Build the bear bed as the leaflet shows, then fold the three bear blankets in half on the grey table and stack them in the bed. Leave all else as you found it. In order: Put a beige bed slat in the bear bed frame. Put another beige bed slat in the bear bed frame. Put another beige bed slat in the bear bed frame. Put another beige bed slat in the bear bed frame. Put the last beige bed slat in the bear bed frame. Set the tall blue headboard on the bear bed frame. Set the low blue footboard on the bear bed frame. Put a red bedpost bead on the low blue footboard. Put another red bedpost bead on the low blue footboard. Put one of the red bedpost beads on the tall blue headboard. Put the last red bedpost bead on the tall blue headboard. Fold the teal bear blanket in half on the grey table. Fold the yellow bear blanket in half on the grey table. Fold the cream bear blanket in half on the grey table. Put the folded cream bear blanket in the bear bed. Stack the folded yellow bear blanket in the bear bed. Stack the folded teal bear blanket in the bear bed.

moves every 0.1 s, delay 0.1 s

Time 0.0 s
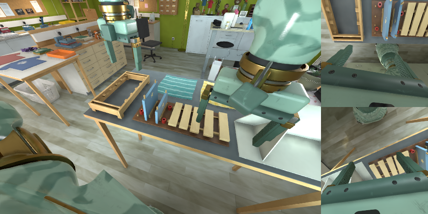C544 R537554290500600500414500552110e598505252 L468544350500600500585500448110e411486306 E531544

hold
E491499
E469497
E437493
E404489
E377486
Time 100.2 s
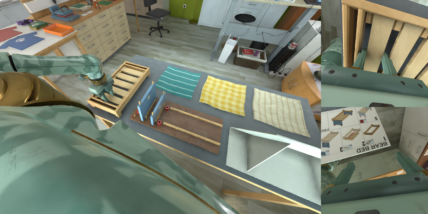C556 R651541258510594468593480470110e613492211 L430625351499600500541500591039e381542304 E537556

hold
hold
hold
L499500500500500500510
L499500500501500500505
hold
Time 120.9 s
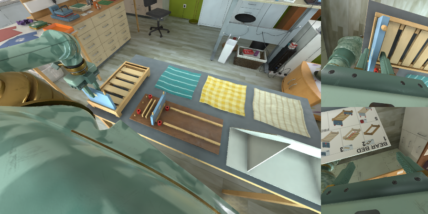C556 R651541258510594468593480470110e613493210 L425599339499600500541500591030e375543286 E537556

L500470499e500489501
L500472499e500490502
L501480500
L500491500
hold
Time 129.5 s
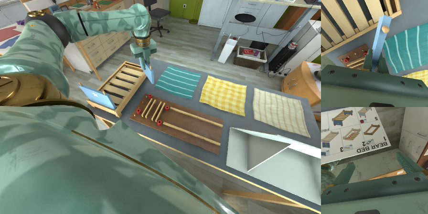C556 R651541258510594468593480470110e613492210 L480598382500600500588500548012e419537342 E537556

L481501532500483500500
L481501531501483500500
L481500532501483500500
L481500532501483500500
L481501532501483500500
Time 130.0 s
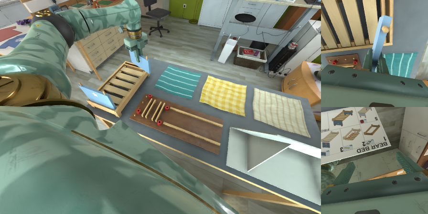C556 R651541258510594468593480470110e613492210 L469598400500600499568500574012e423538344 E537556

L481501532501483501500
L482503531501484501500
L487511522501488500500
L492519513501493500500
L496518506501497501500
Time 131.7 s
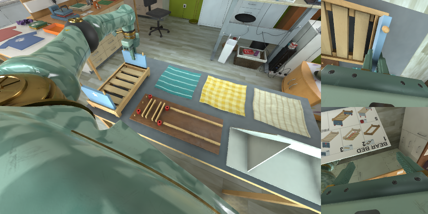C556 R651541258510594468593480470110e613492210 L459607417500600500541500591012e438543348 E537556

L500502500
L500502500
L500503499
L500503499
L500502500
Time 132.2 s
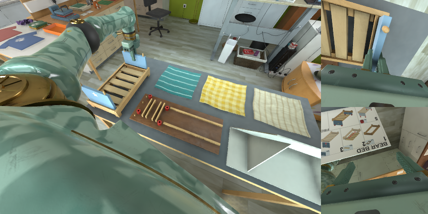C556 R651541258510594468593480470110e613492210 L459609417500600500541500591012e438544348 E537556

L500503500
L501503500
L500503499
L500499500500500500500
hold
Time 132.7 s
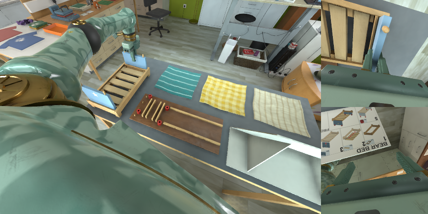C556 R651541258510594468593480470110e613492210 L459610417500600500541500591012e438544348 E537556

hold
hold
L500499499
hold
hold
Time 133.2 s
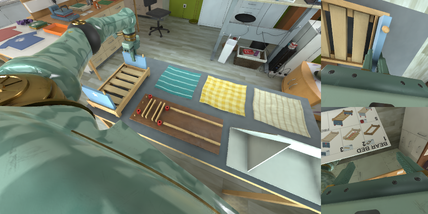C556 R651541258510594468593480470110e613492210 L459610417499600500541500591012e438544348 E537556

L501501499
L501502499500500499500
L501504499
L501506499
L501508499
L501508499
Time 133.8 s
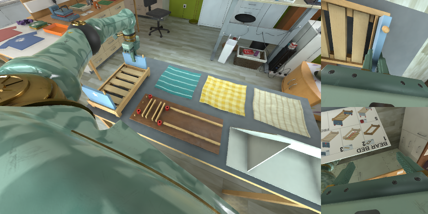C556 R651541258510594468593480470110e613492210 L459612417500600500541499591012e439545348 E537556

L500507499
L500507499
L501507500
L501507500
L501507499
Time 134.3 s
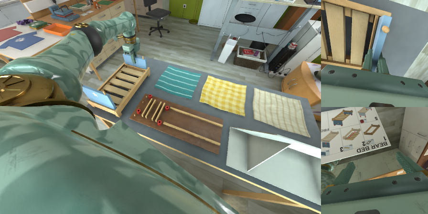C556 R651541258510594468593480470110e613492211 L459614417500600500541500591012e440546348 E537556

L501507499
L501507499
L501507499
L501508499
L501508499
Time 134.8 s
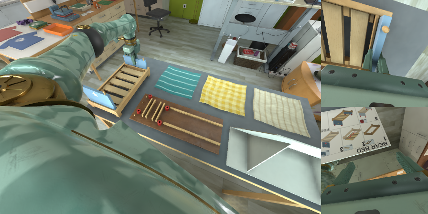C556 R651541258510594468593480470110e613492211 L459616417501600500541500591012e440547348 E537556

L501508499
L501510500
L501512500
L501514500
hold
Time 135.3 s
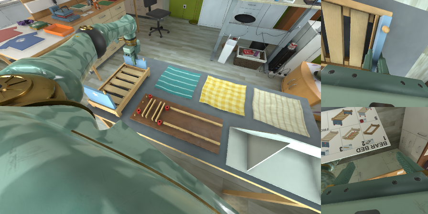C556 R651541258510594469593480470110e613492211 L459617418500600501541499591012e442548349 E537556

L500501501
hold
hold
hold
hold
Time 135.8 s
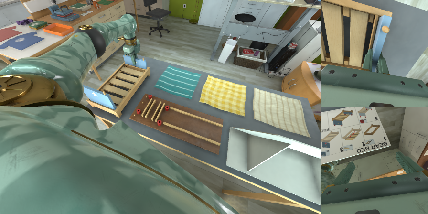C556 R651541258510594468593480470110e613492211 L459616417500600500541500591012e442548348 E537556

hold
L501503499
L501506499
L501509499
L501511499
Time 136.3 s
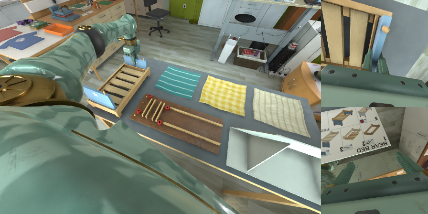C556 R651541258510594468593480470110e613492211 L459617418500600501541499591012e441548349 E537556

L501513499
L501514499
hold
L501515499
hold
hold
L501516499
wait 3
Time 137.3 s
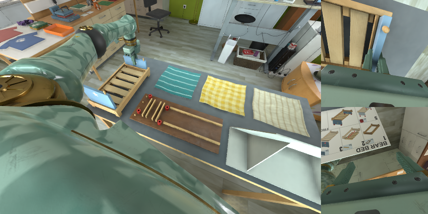C556 R651541258510594469593480470110e613492211 L459617418501600501541499591012e442548349 E537556

L501514499
L501512499
L501510499
L501508499
L501506499
L501504499
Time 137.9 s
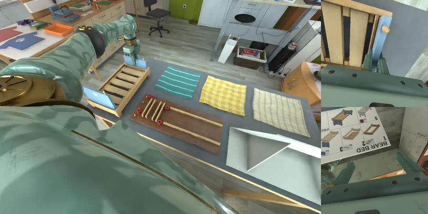C556 R651541258510594468593480470110e613492211 L459616418500600501541499591012e441548349 E537556

hold
hold
hold
L501501499
L501499499
hold
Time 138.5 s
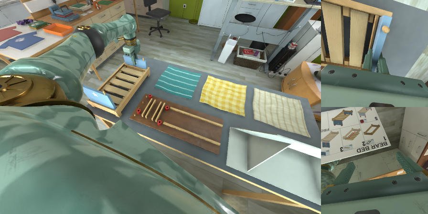C556 R651541258510594468593480470110e613492210 L459616417500600500541500591012e440548348 E537556

L501498499
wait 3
L500499499
L500500499
hold
hold
L500501499500500500519
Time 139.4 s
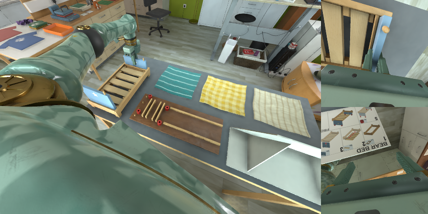C556 R651541258510594468593480470110e613492210 L459616417500600500541500591012e440548348 E537556

hold
hold
hold
L499498500
L500497500
L500492500
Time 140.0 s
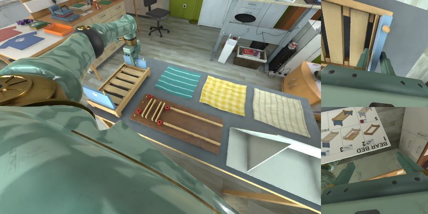C556 R651541258510594468593480470110e613492210 L459617417500600500541500591031e440548348 E537556

L500485499
L500477499
L500470499
L500468500
L500470499
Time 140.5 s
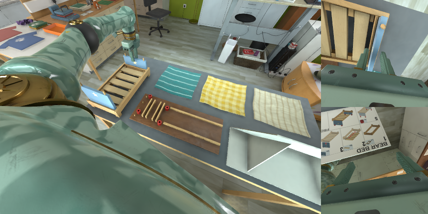C556 R651541258510594468593480470110e613492210 L459607417500600501541499591031e437543348 E537556

L500479499
L500491499
hold
hold
hold
hold
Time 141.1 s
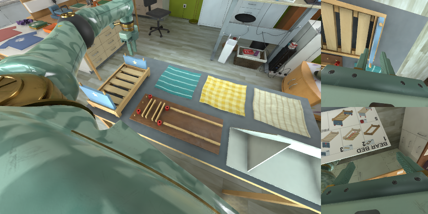C556 R651541258510594468593480470110e613492210 L459598417500600500541500591031e435540348 E537556

B502503500
B506512500
L499500501 B511523500
B514528500
B513525500
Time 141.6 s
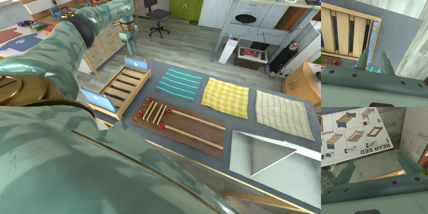C556 R651541258510594469593480470110e614492209 L459597417500600501541499591031e436540347 E537556

B508515500
hold
hold
hold
hold
